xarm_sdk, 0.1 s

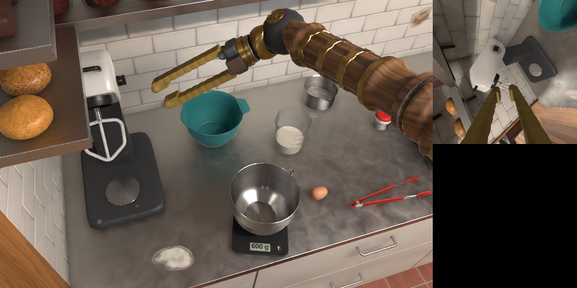R 779 355 438, 22 81 -54, -37 -44 -82, 27. Camera 92 438 1098, 59 -19 -79, -29 -96 1
arm.set_servo_cartesian([778.5, 354.7, 437.6, -123.5, 11.7, -22.8])
arm.set_gripper_position(164)

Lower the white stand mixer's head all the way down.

arm.set_servo_cartesian([790.6, 381.0, 459.6, -120.9, 19.2, -27.2])
